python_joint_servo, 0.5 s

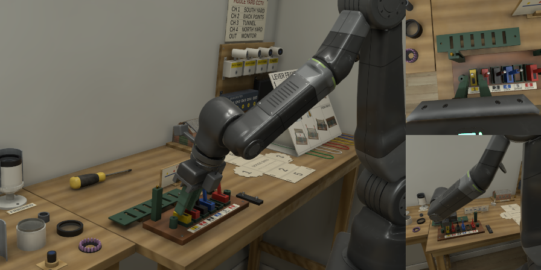R joints -44 27 103 -26 42 75, 470 229 55, 33 -8 -94, -23 -97 0, 22. Torso joints 376. Base. Camera 104 1080 486, 36 -89 -28, -92 -39 8
arm.servo_j([-0.774, 0.466, 1.798, -0.446, 0.735, 1.315])
arm.gripper.move(0.022)
torso.move(0.376)
base.move(0.000, 0.000, 0.000)

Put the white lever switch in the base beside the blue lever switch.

arm.servo_j([-0.674, 0.319, 1.733, -0.325, 0.876, 1.221])
arm.gripper.move(0.064)
